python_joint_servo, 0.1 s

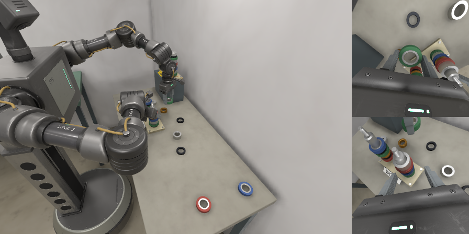R joints 87 32 -91 125 -49 -28 -65, 500 -26 133, 39 59 -70, 84 -55 0, 72. L joints 108 3 -119 69 -70 26 -69, 615 95 136, 1 0 -100, -70 -71 -1, 57. Torso joints 698. Base. Camera 457 -729 667, 19 76 -62, 97 -23 1
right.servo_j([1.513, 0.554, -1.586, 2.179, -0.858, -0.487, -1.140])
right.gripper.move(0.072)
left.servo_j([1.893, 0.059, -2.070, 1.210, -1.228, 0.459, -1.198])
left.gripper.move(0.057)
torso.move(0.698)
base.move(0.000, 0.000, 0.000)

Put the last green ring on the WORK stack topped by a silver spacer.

right.servo_j([1.469, 0.604, -1.587, 2.143, -0.820, -0.486, -1.216])
left.servo_j([1.972, 0.060, -2.001, 1.347, -1.266, 0.478, -1.180])
left.gripper.move(0.047)
